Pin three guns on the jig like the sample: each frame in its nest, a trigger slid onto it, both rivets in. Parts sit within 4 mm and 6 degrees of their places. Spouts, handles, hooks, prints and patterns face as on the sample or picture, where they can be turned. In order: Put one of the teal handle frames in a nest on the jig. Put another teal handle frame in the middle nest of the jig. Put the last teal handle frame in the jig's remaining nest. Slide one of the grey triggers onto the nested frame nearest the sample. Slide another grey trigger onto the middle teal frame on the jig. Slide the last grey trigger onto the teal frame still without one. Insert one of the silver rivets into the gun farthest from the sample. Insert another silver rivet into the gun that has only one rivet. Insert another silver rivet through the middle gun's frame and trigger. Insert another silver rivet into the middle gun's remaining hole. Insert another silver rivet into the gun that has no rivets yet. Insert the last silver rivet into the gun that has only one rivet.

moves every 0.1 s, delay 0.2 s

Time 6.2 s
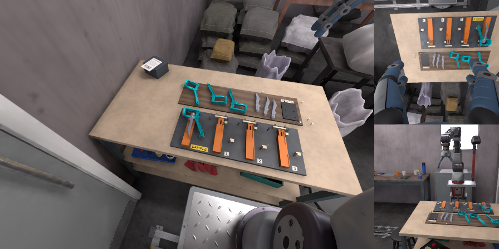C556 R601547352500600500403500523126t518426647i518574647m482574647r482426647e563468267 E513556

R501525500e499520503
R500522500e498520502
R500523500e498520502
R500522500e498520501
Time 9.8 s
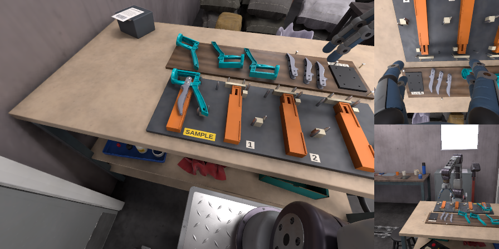C556 R595546325499600500403500523126t518426647i518574647m482574647r482426647e552464243 E513556

E498499
R500500500 E481493
E452481
E418468
E393458
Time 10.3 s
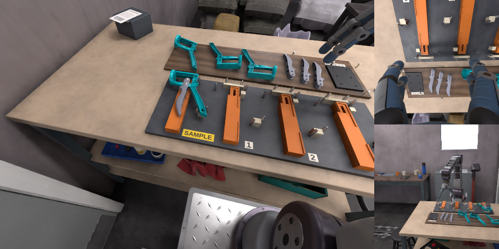C556 R593547327499600500402500520126t518426647i518574647m482574647r482426647e552464245 E512555

E386456
E401462
E433474
hold
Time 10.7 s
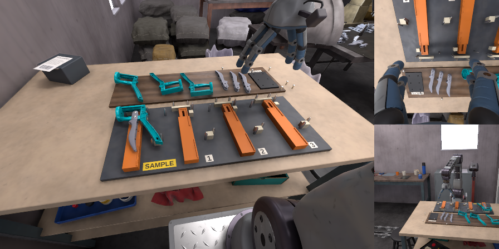C547 R548549354500600499402500480126t518426647i518574647m482574647r482426647e543467262 E489546

hold
hold
hold
hold
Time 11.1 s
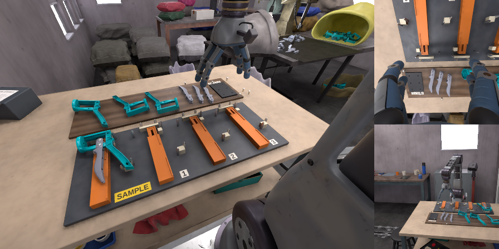C543 R526551360500600499407500463126t518426647i518574647m482574647r482426647e537468268 E479543

hold
R494501500500499500500t500501500i500499500m500499500r500501500
R486503499t500505500i500495500m500495500r500505500
R472505498499497501500t500508500i500492500m500492500r500508500
R460507497499496502500t500510500i500490500m500490500r500510500
R449509497499495503500t500510500i500490500m500490500r500510500
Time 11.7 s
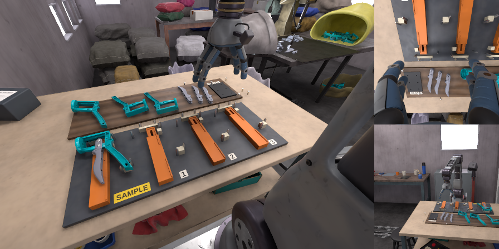C543 R523551360500600499407500462126t518428647i518572647m482572647r482428647e537468268 E478542

R443509496499494503500t500508500i500489500m500489500r500511500
R440510497499493503500t500506500i500489500m500489500r500511500
R440510497499494503500t500505500i500489500m500489500r500511500
R440510496499494504500t500506500i500489500m500489500r500511500
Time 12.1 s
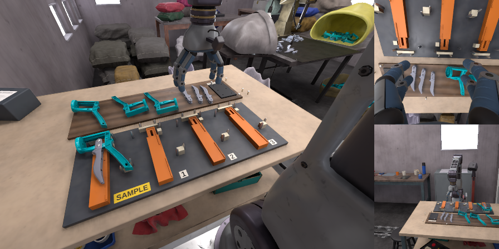C543 R504554358497600498410497456103t518440647i518559647m482559647r482440647e535468272 E478542

R440510496500494504500t500507500i500489500m500489500r500511500
R440510496500494504500t500508500i500489500m500489500r500511500
R441510496499494503500t500508500i500489500m500489500r500511500
R441510497499494503500t500508500i500489500m500489500r500511500
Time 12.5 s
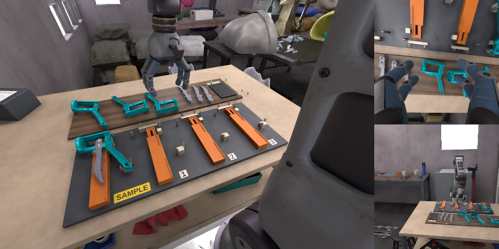C543 R480558357494600496414493449083t518447647i518546647m482546647r482454647e529470279 E478542

R440510497499493504500t500509500i500488500m500488500r500512500
R440510496500494504500t500509500i500488500m500488500r500512500
R440510496500494504500t500509500i500488500m500488500r500512500
R440510496500494504500t500510500i500494500m500494500r500506500
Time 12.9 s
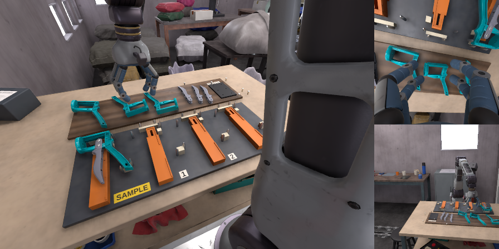C543 R456562355491599495419489442061t518457647i518534647m482534647r482466647e519472287 E478542

R442511497499494504500t500510500i500495500m500495500r500505500
R449514497499495503500t500511500
R459517498500496503500t500502499i500495499m500495499r500505499
R475517498500497502500t500506498i500490497m500490497r500510497
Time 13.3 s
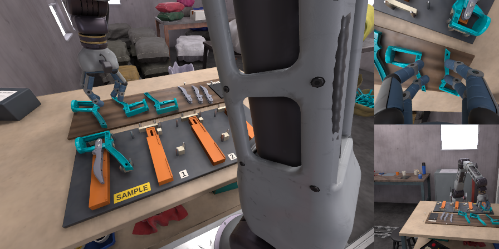C543 R432567353487599493425486435039t518469647i518524647m482524647r482476647e506478294 E478542

R488515499t500503500i500500499m500500499r500500499
Rt500504499i500498499m500498499r500502499
Rt500502500i500505501m500505501r500495501
R501500500t500501500
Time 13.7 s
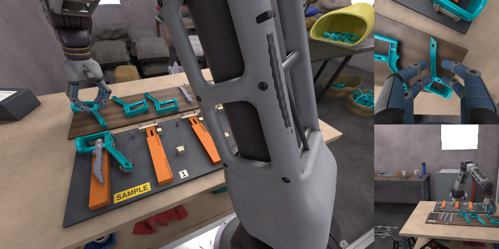C543 R421573352485599492428484432024t518476646i518517645m482517645r482483645e498482298 E478542

Rt500500501
hold
hold
R501506500
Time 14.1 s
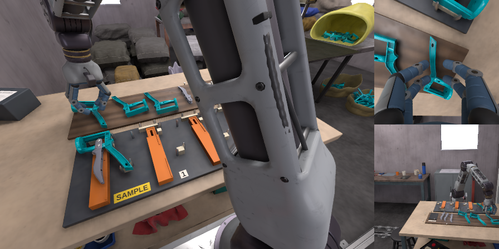C543 R420574352485599492428484432027t518478647i518521646m482521646r482479646e498482298 E478542

R501512500
R501519500
R501521500
R501520500
R501515500
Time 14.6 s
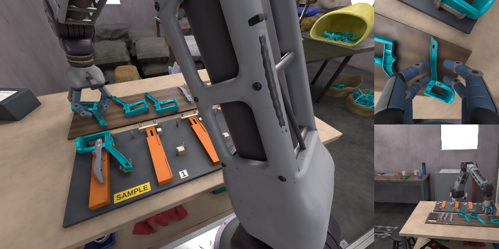C543 R421578352485599492428484432028t518478647i518521646m482521646r482479646e497483299 E478542

R500508500
R500504500499500500500
Rt500500501i500499500m500499500r500501500
Rt500504500i500496500m500496500r500504500
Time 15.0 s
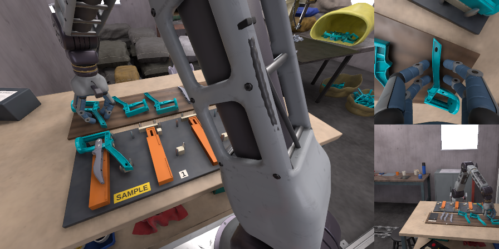C543 R421584353485599492428484432026t519479646i518521646m482521646r482479646e496484300 E478542

Rt500503501
Rt500504500i500496500m500496500r500504500
Rt500503500i500496500m500496500r500504500
Rt500504500i500496500m500496500r500504500
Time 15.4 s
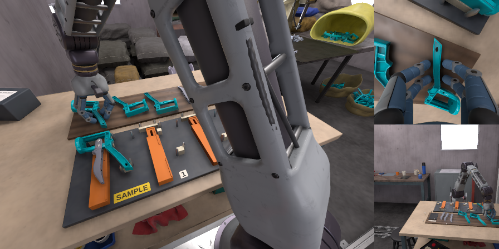C543 R421584353486599492428484432021t519482646i518519646m482519646r482481646e496484300 E478542

Rt500503501i500496501m500496501r500504501
Rt500503501i500496500m500496500r500504500
Rt500498501i500501500m500495500r500504500
Rt499500500i500498499m500498499r500502499
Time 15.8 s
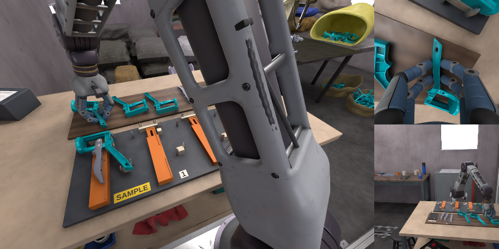C543 R421584353485599492428484432013t519486646i518515647m482515646r482485646e495484300 E478542

Rt500505498i500490497m500491497r500509497
Rt500511496i500482493m500484493r500516493
Rt500514495i500479491m500480491r500520491
hold
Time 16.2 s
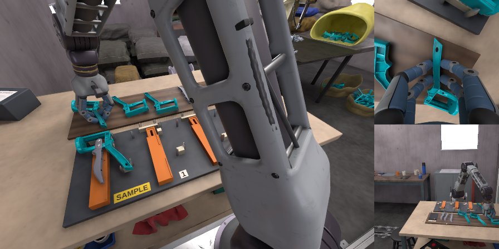C543 R421584353485599492428484432012t518486646i518514647m482513647r482487647e496484300 E478542

Ri500481491
Rr500519491
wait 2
R499496499
R499489499
R500474499
